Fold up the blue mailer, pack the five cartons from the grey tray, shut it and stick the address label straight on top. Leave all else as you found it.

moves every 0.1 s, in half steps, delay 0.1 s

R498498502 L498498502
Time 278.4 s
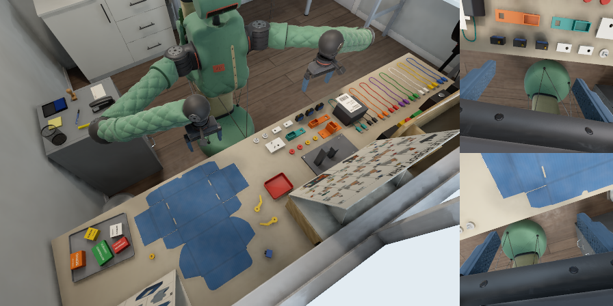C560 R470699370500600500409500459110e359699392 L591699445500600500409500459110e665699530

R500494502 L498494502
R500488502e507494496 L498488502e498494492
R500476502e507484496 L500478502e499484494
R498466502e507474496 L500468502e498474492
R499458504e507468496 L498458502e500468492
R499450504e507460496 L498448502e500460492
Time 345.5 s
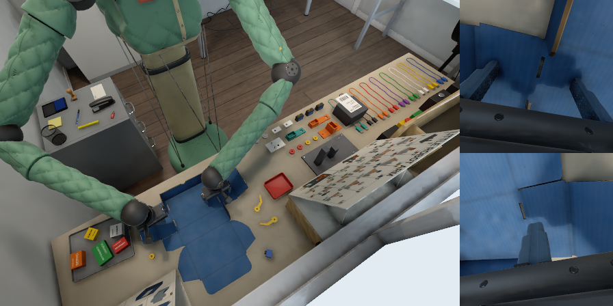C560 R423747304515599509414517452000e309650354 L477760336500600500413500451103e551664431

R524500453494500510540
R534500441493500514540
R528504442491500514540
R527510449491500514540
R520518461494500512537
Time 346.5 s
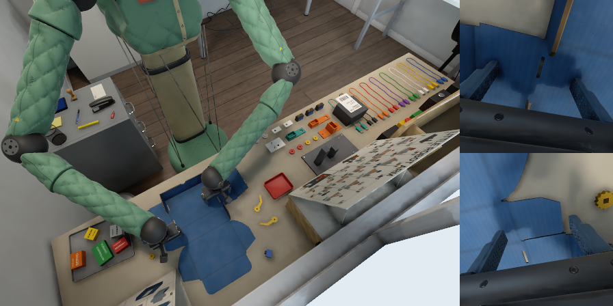C560 R431755287501600501413502451089e328656348 L477760336500600500413500451103e551664431

R500498502
R500500502
R500510502e518504496
R500520502
R500524502
R500520502
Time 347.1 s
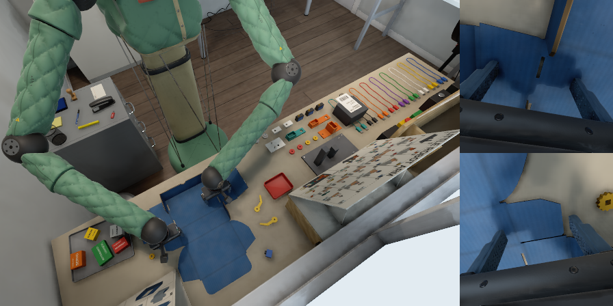C560 R431757287501600501413502451089e329656348 L477760336500600500413500451103e551664431

R502516502
R502512502
R500514502
hold
hold
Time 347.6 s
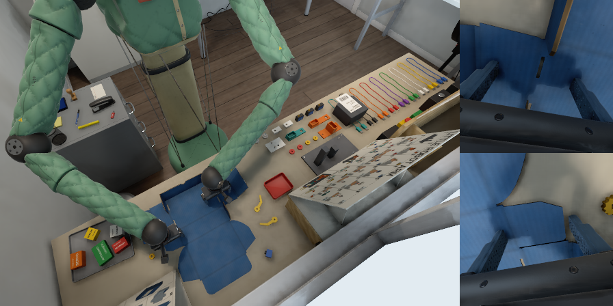C560 R431760287502600501413503451089e330658348 L477760336500600500413500451103e550664431

R500516502498502502481
R500518502
R500522502
R498528500
hold
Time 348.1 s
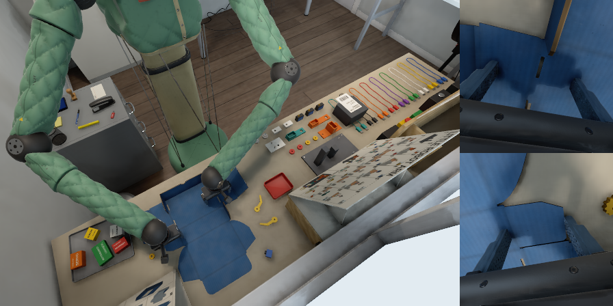C560 R431760287503600502413503451077e330658348 L477760336500600500413500451103e550664430

hold
hold
R498524502494500512500
R500518502490500519500
R500516502485500526500
R501514504484500528500
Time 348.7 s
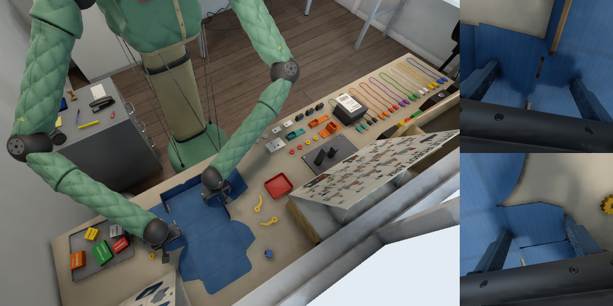C560 R431759287499600500413499451077e331658348 L477760336500600500413500451103e550664430

R503512503484500528500
R503512503484500528500
R503512505482500531504
R505510505481500533500e559508487
R506508507479500535500e564508485
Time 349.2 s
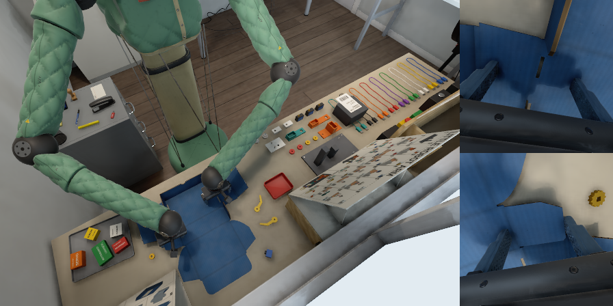C560 R431757287478597488415475453076e338658345 L477760336500600500413500451103e550664430

R508508506481500533500
R506500507485500526500
R505496505491500516500
R501498506495500507500
R501500504
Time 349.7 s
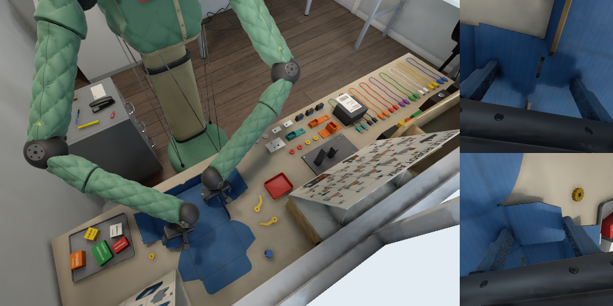C560 R433754288456586476424450458073e348657342 L477760336500600500413500451103e550664430

hold
hold
R496502501508498488514
R492504500515498474500
R489506498517500467500
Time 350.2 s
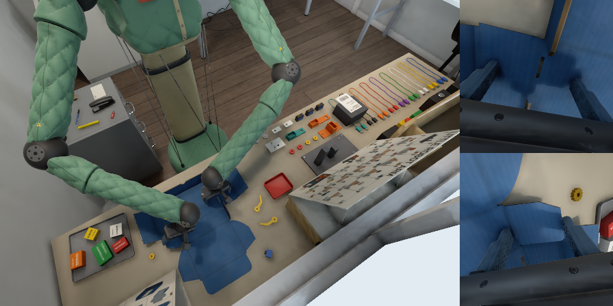C560 R432754288458588477424452457071e346657342 L477760336500600500413500451103e550664431

R496508501519500467500
R495508497517500467500
R498512498517500467500e470502511
R498516502519500467500e476504512
R505516503517500467500
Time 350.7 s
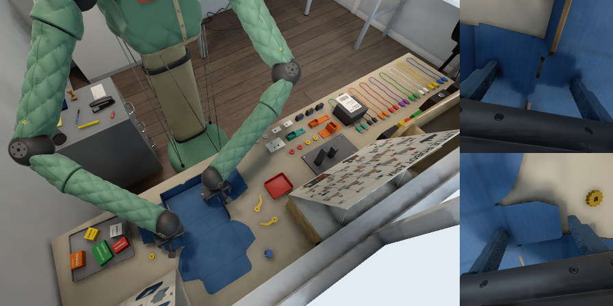C560 R431757287485599492414483452086e334656345 L477760336500600500413500451103e551664431

R510514508513502477500
R517506512506500488500
R517490511494500510500
R510476508483500526500
R519462510485500526500
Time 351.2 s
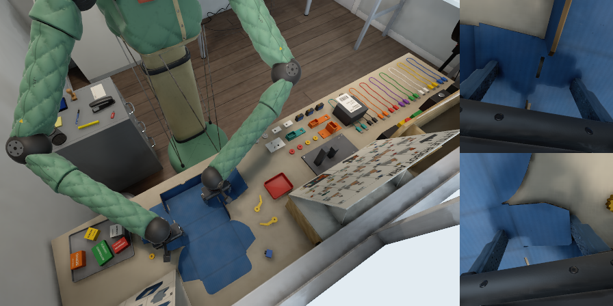C560 R433759288499600499413498451088e331658347 L477760336500600500413500451103e551664431

R526456517
R533454519506500490500
R538454522516500472500
R540458524520500461500e479498507
R538462524522500460500
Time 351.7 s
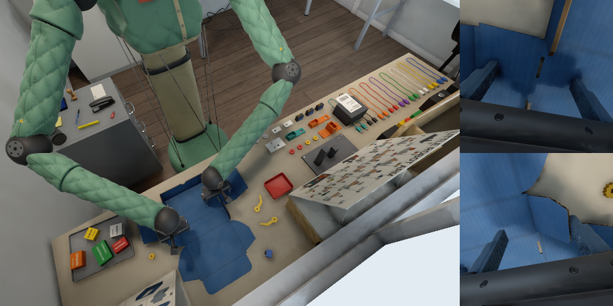C560 R438750291493600496413492452087e332656346 L477760336500600500413500451103e550664431

R538468524524500460500
R538476522522500460500
R543490525519500465500
R550504530516500470500
R552522531512500479500
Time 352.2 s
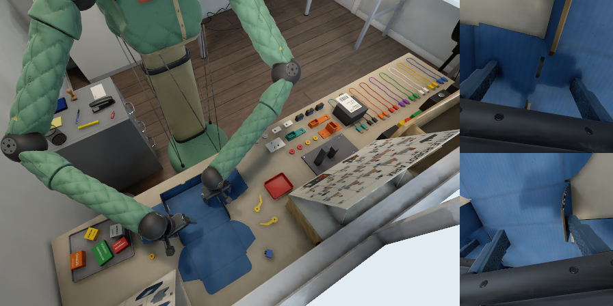C560 R449742297530594516418534454086e327658349 L477760336500600500413500451103e551664431

R543536525509500484500
R533542519507500486500
R519538512506500490500
R510522508503500495500
hold
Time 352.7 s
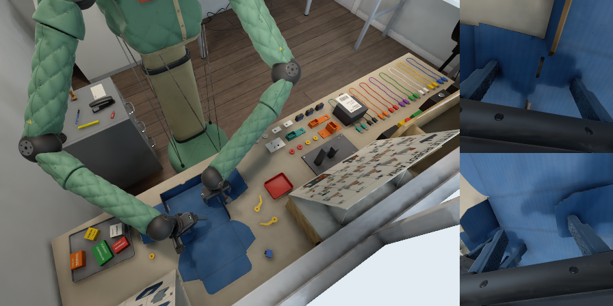C560 R459750303543587524424549458086e332666353 L477760336500600500413500451103e550664431

hold
hold
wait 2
R498496500500500500500
R487472495497500505500
R470448484492500512500e484462477
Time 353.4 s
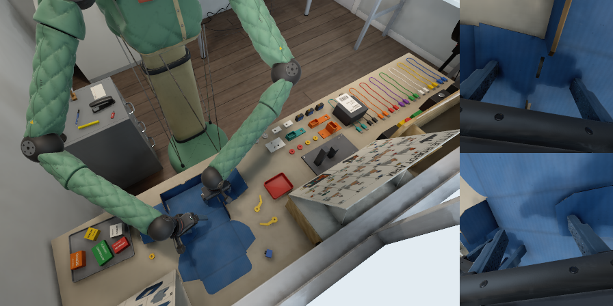C560 R459751303543587524424549458086e332667353 L477760336500600500413500451103e550664431

R451444472490500519500
R440462469488500521500
R442486470487500523500
R449504473485500526500
R455512475486500528500
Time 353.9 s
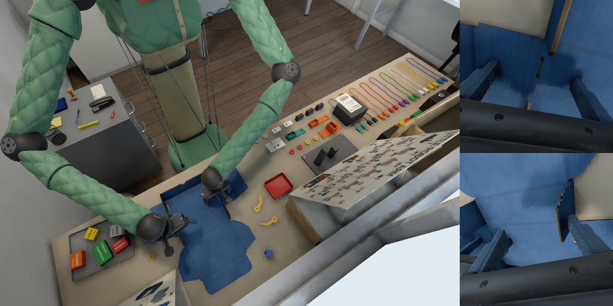C560 R447742296529594516418533454086e325657349 L477760336500600500413500451103e551664431

R458512477485500526500
R474506485491500516500
hold
R498498502498500502500
hold
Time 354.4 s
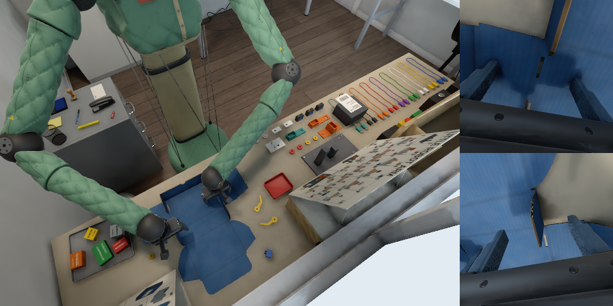C560 R438745291513599507414515452086e326654347 L477760336500600500413500451103e551664431

hold
R500508502518498514460 L501486504500500500460
R500516502537496528460 L501448504500500500460
R506514501547496534460 L502414502500500500460e520466489
R503510503545496537500 L503404505500500500460e524460488
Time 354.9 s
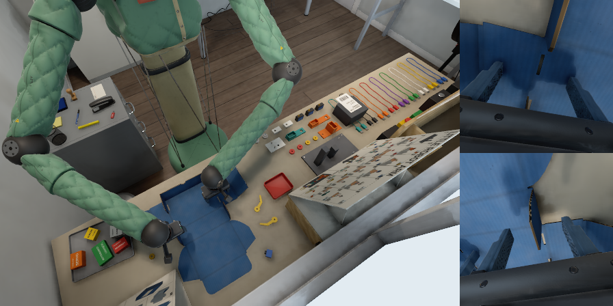C560 R438747291506599515413512452070e334655345 L478758336500600500413500451091e552663431

R501508506543496537500 L512406516498500502460e533464501
R499506506543496535500 L525418529497500507460e543472519
R501506504545496535500 L545440543494502510480
R502506500542494533500 L559470554493500514500
R504502501526496523500 L571494558491500516500
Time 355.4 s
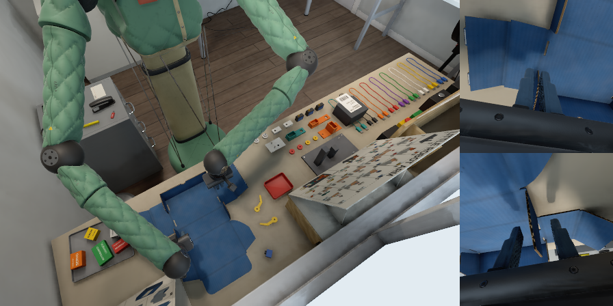C560 R438751290473579556412503452041e366658340 L483734340496600498413495452009e566653437

R501498504511498512500 L578504556491500516500e562502584
L578514554493500514500e553500580
L577524552494500512500e544504578
L579532550494500510500e538506577
L578534546494500510500e532506571
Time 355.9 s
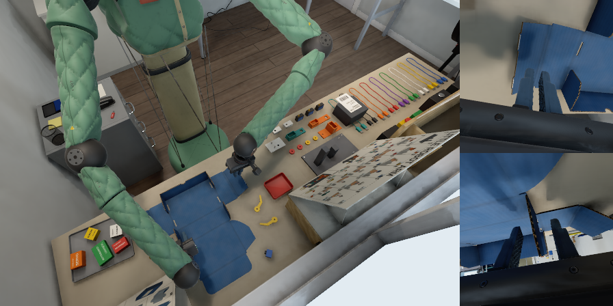C560 R439751290464568564413500451041e379659340 L502736354483598491414481452009e582653460

L552524531
L522508514
hold
L498498500500500500500
R498498502500500498460
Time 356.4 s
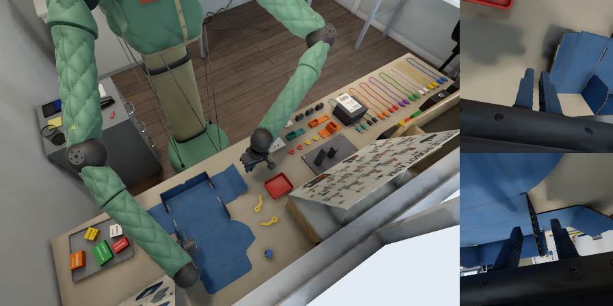C560 R439751290464568564413500451041e380659340 L513741360479597488415476453009e588654471

R501496504
R503496505
R503496505
hold
hold
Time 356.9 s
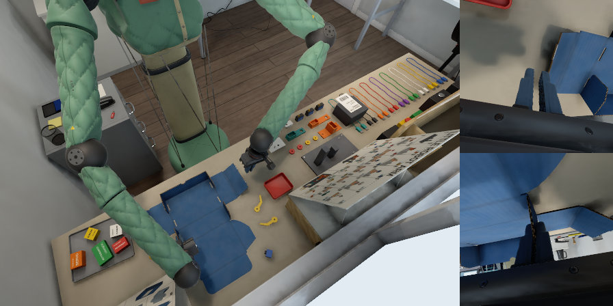C560 R439751290464568564413500451003e380659340 L513741360479597488415476453009e588654471

hold
hold
R496494509484500491500
R493490514470500484500e421490495
R488488517462502478500
R489490517462500478500
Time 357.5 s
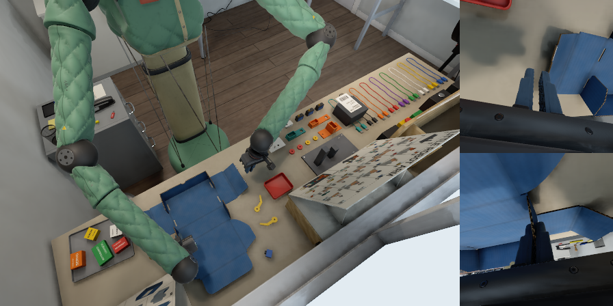C560 R439751291467574559413500451003e369658339 L513742360479597488415476453009e588654471

R491490516460500476500
R493492516460500476500
R492494518460500476500
R492496518460500478500
R492498518460500478500
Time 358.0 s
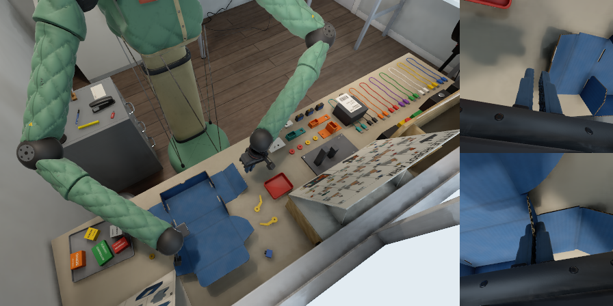C560 R437748295485595527413500451003e342655342 L513741360479597488415476453009e588654471

R490500519460500478500
R490502521462500478500e435494523
R488504521460500476500
R490506521460500478500
R490508521462500478500
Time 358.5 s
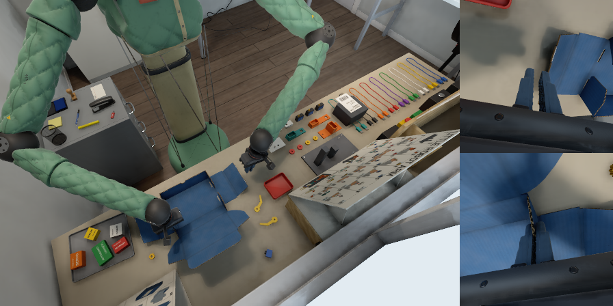C560 R435748299504600493413500451003e321652348 L513741360479597488415476453009e588654471

R490510521465500479500
R490512519465500479500
R492516518465500481500
R492518518465500481500
R494522518472500486500
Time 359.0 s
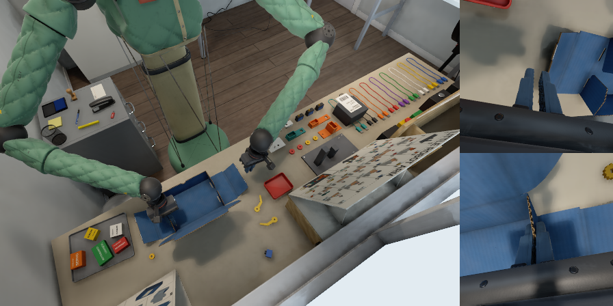C560 R432749302523589460413500451003e307654358 L513741360479597488415476453009e587654471

R495522515481498490500
R496520511490498494500
hold
hold
R501512504505500503500
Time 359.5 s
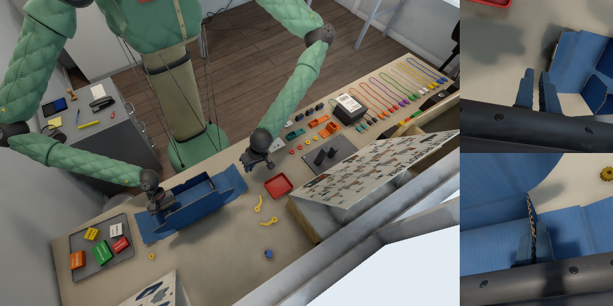C560 R431751305531577445413500451003e302659365 L513741360479597488415476453009e587654471

hold
hold
L496518501498500502500
L493538497497500505500
L491550498497500507500
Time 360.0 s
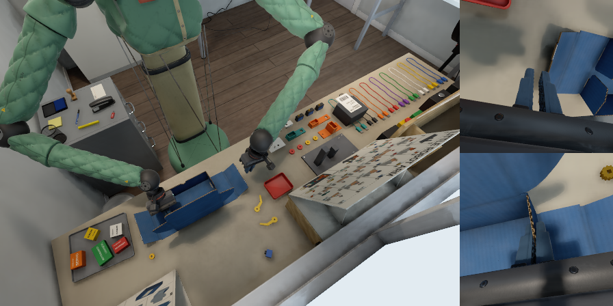C560 R431751305531578445413500451003e302659365 L513743360478597488415475453009e587655471

L493548495497500505500
L491546496495500505500
L489542496495500505500e479522490
L484516491
L475488489
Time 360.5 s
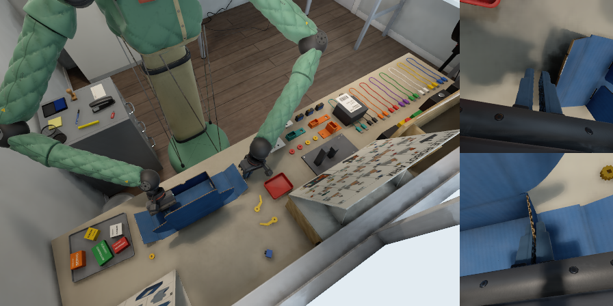C560 R431751305531578445413500451003e302659365 L510756358474595485417470454009e582662471

L475464487
L477454489
L475450487
L472452486
L468454485
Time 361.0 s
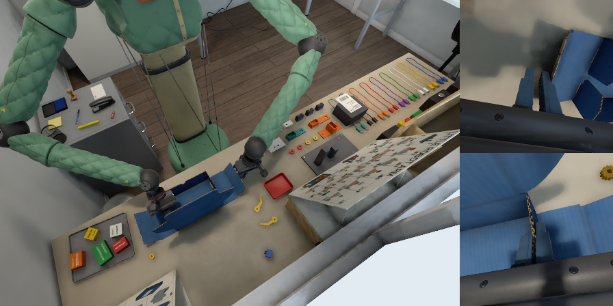C560 R431751305531578445413500451003e302658365 L504749355473595485417469454009e581660467

L465458483500500502500e488492466
L458464479499500504500e486494464
L458472479497500507500
L473484488497500505500
hold
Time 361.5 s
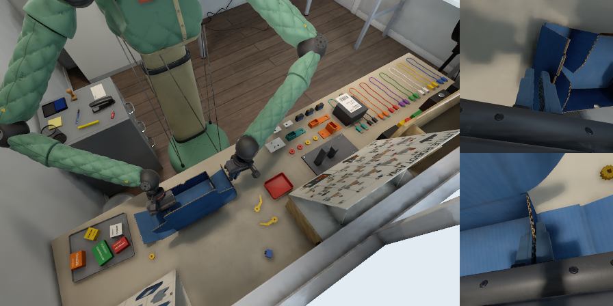C560 R431751305531578445413500451003e302659365 L494739349471594484417467454009e579659460

hold
hold
L505524505483498516537
L508548506468494532500
L501556506462490539500
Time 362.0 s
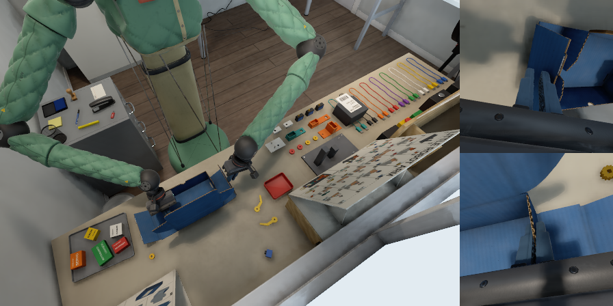C560 R431751305531578445413500451003e302658365 L493739348470594483418465455009e579661463

L482542494459490538500
L463526482468490530500e469554536
L449508473476490520500e464544506
L446484469485492507500e468526485
L447472473493496497500
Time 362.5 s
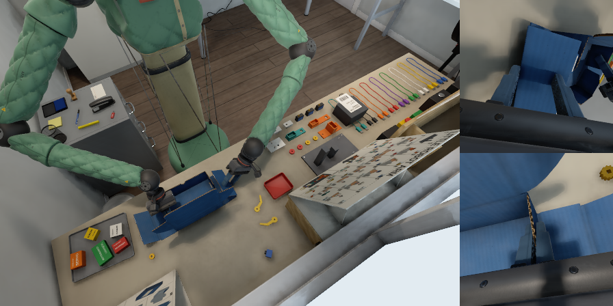C560 R431751304530577444412500452003e302659365 L488749346447571453438430465048e575675478

L454472478500496492500
L457476481503496487500
L464484486507496476500
L468488487510496465500
L479498490516496453500
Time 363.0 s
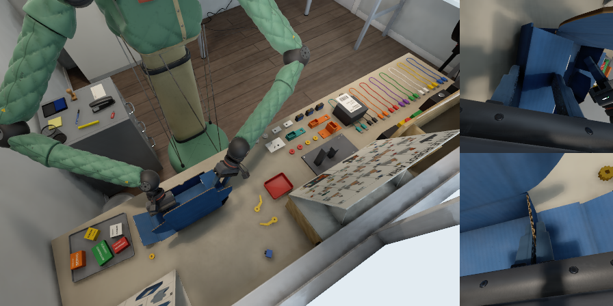C560 R431751304530578444412500452003e302659365 L477744340456575451432436463047e568678471

L488504494519496448500e462486412
L495510497521496446500e458480407
L502514502521496446500e454478408
L510524506521498448500
L514538509518498455500
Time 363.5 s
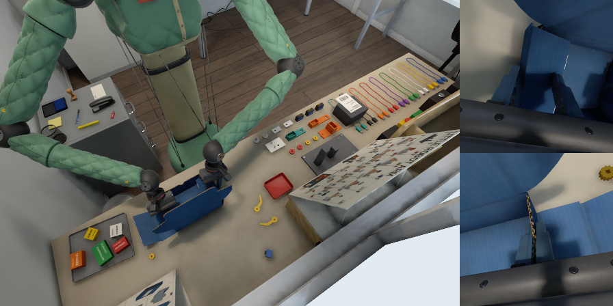C560 R431751304530578445412500452003e302659365 L473745338494593464415477453046e559675451

L514550509514500470500
L515554511
L510534508
hold
hold
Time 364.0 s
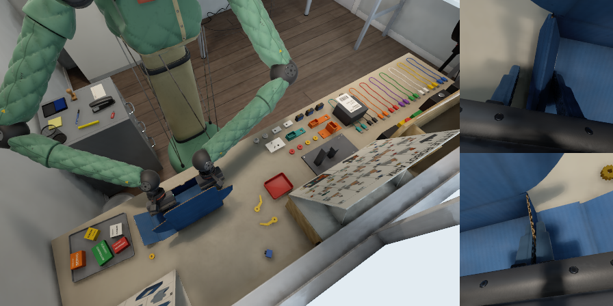C560 R431751305531578445413500451003e302659365 L475756339514595473412500452046e552676445

L505500503
L505500503500498500462
L508500498e495494489
L509502494
L509500496
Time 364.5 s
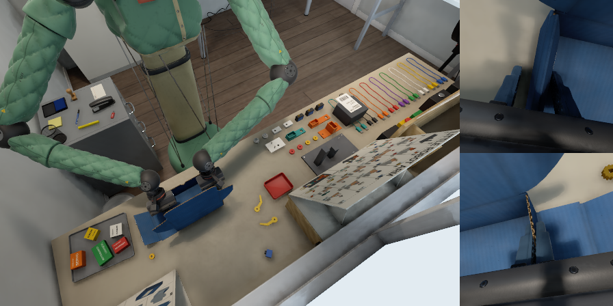C560 R432751305531578446413500451003e302659365 L476757339514595473413499451031e552676444

hold
L502496500
L500496500498502498500
L500498502488500492495
L500498502476500485500
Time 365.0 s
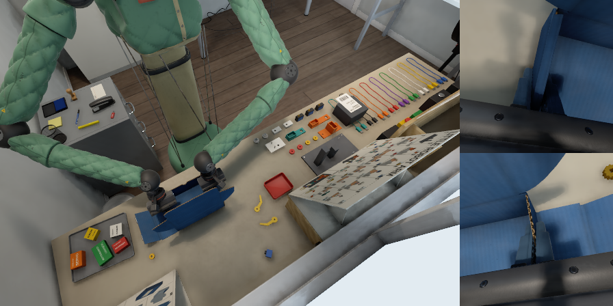C560 R432751305531578446413500451002e302659365 L477757338515595473412500452012e552675444

L501504504472500484500
L503512503475500487500
L503522505479500490500
L503530505483500489500e489514507
L504532507486502493500
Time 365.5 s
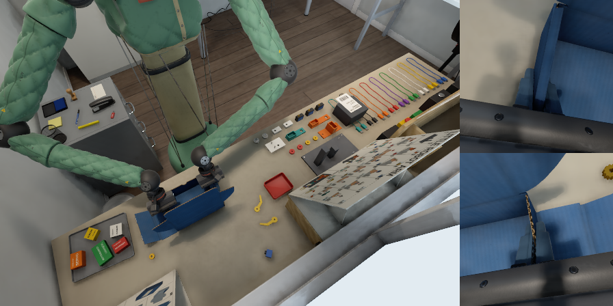C560 R432751305531578446413500451002e303659364 L478757338524587456413500451009e552678447

hold
hold
R498500502 L499520506490500494500
R498496500 L497512505
L497510505
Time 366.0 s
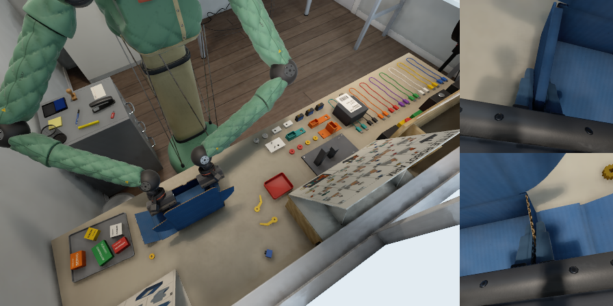C560 R432751305531578445413500451002e302659365 L478758338525586455412500452009e552677447

R498496502
R498496502
hold
R498496502500500500514
R500498502500502500507
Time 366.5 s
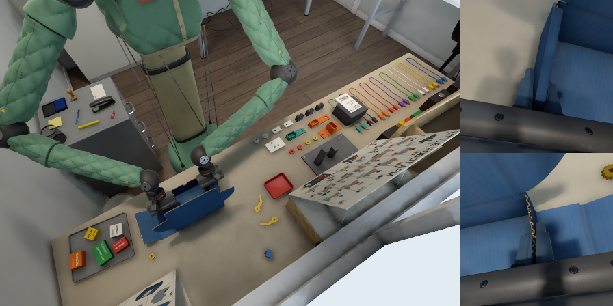C560 R431751305531579446413500451002e302658364 L477757338525586455412500452009e552678447

Re510498491
R500498502
hold
hold
R499492506
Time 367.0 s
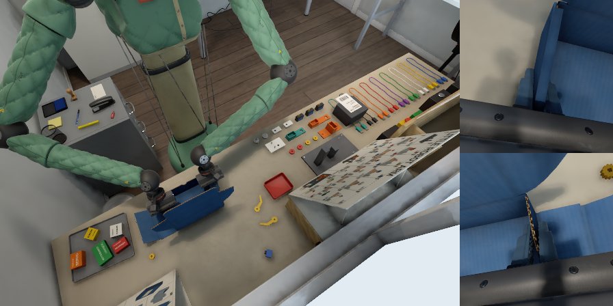C560 R431751305530579446413500452009e302657364 L477757338525585454412500452009e552677447

R490468521
R477444536502500502500
R463434537509498502500
R451438528515498503500
R433450503530498504500
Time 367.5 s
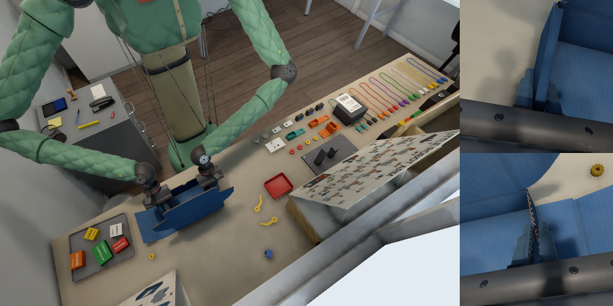C560 R427742310530580448413501451009e296651364 L477757338525585454412500452009e552677447

R420464481542498505500
R414478464546496506500
R410488457549496507500
R419506451547494508500
R424520444543494507500
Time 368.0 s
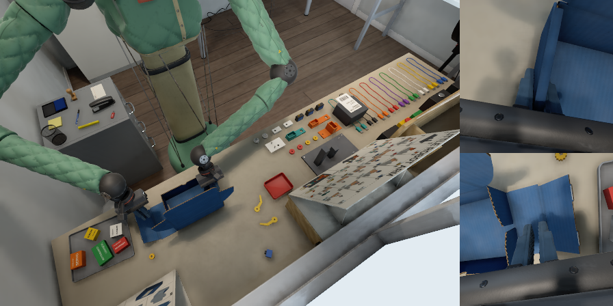C560 R407735305526594478413513452009e286631362 L477757338525585454412500452009e552677447

R429532442541492507500
R434530445536492506500
R461518466523496503500e534518478
hold
hold
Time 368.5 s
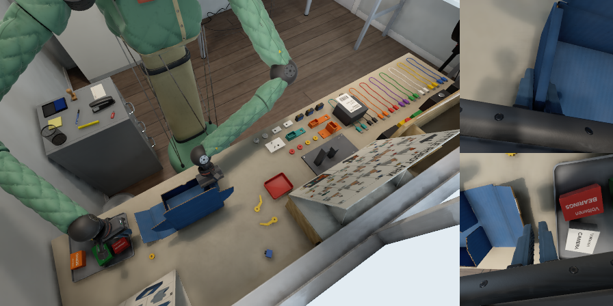C560 R390742291522597511415525453009e290631358 L477757338525585454412500452009e552677447

hold
hold
hold
R505518505502500500500
R510538508503500497500
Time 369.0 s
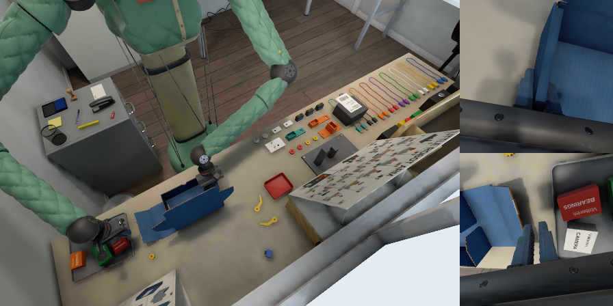C560 R390741292522597511415525453009e290631358 L477757338525585454412500452009e552677447

R512548509503500495500
R514548509503500493500
R512546509503502493500
R515542511
R520514514
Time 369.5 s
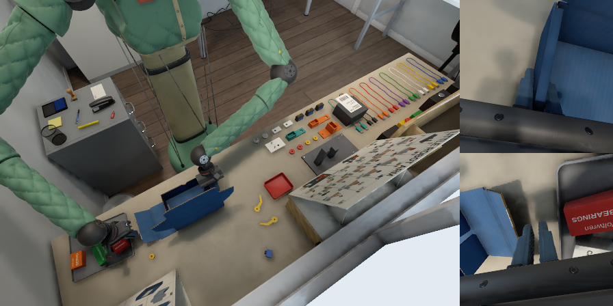C560 R393753293526595515416530454009e295638358 L477757338525585454412500452009e552677447

R526484517500500498500
R526462517
R524456515500500500500
R526454517
R529454518
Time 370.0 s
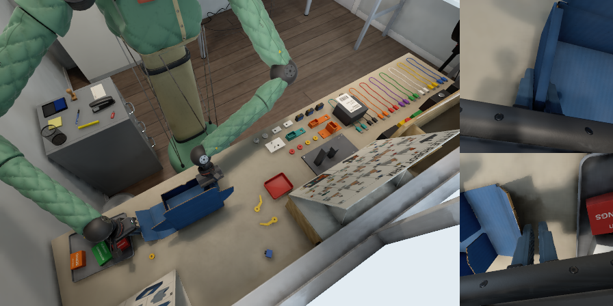C560 R398751296527595515416531455009e295638357 L477757338525585454412500452009e552677447

R533454519e509492488
R537456520
R542464523503500495500
R543472525505500493500
R529482518
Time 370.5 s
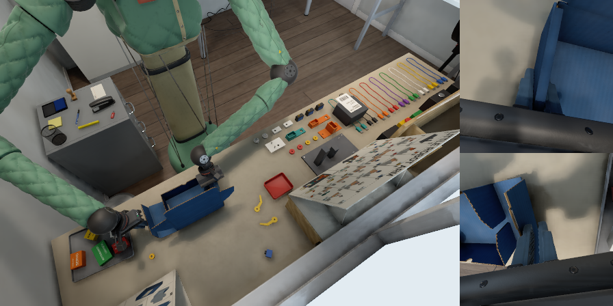C560 R407740301528595515417532455008e295636356 L477757338525585454412500452009e552678447

hold
hold
hold
R496524501505504478538
R494548499509506457500
